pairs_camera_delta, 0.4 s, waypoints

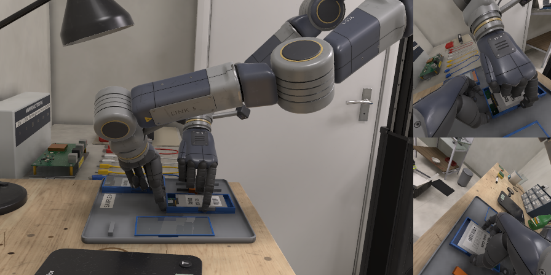R -7 123 838, -7 98 19, 12 19 -97, 44, tips 16 6 124, 15 85 125, 6 45 63, -10 43 56, -22 42 51. L -88 121 828, 28 92 27, 12 24 -96, 25, tips 14 -19 124, 15 -75 125, 6 -44 74, -10 -41 66, -21 -39 60. Base. Camera 1224, 6 -97 -22

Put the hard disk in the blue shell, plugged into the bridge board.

R: position x=-12 y=+0 z=-1 rotation rx=-0.2 ry=+0.0 rz=+0.1 grip=-15 thumb thumb_x=+1 thumb_y=+32 thumb_z=-5 index index_x=+3 index_y=-31 index_z=-6 ring ring_x=+0 ring_y=+0 ring_z=+0 little little_x=+0 little_y=+0 little_z=+0 | L: position x=+8 y=+1 z=+1 rotation rx=+0.0 ry=-0.1 rz=-0.1 grip=-1 thumb thumb_x=+1 thumb_y=+0 thumb_z=+0 index index_x=+0 index_y=+0 index_z=+0 middle middle_x=+1 middle_y=+0 middle_z=+0 ring ring_x=+0 ring_y=+0 ring_z=+0 little little_x=+0 little_y=+0 little_z=+0 | base forward=+0 left=+0 turn_left=+0.0
